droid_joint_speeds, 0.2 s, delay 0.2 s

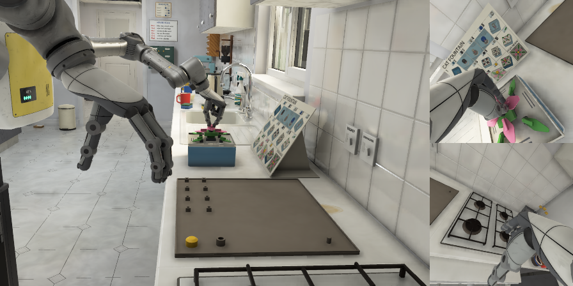R joints 66 108 -70 101 -88 48 -155, 547 -525 303, 0 0 -100, 98 -18 0, 104, tips 9 -10 133, 25 112 135, 6 113 135, -11 113 131. L joints 53 86 -68 118 52 -63 63, 598 460 165, -14 14 -98, -98 -16 12, 0, tips 17 -41 134, 17 -60 135, 7 -49 67, -11 -46 60. Torso joints 853. Base. Camera 712 -1042 479, -6 97 -25, 100 7 3

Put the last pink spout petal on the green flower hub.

[0.00, 0.00, 0.00, 0.00, 0.00, 0.00, 0.00, 0.00, 0.000, 0.000, 0.000, 0.000, 0.000, 0.000, 0.000, 0.000, 0.000, 0.000, 0.000, 0.000, 0.02, -0.01, -0.01, -0.01, 0.01, -0.04, -0.02, 1.00, 0.000, 0.000, 0.000, 0.000, 0.000, 0.000, 0.000, 0.000, 0.000, 0.000, 0.000, 0.000, 0.000, 0.000, 0.000, 0.00]
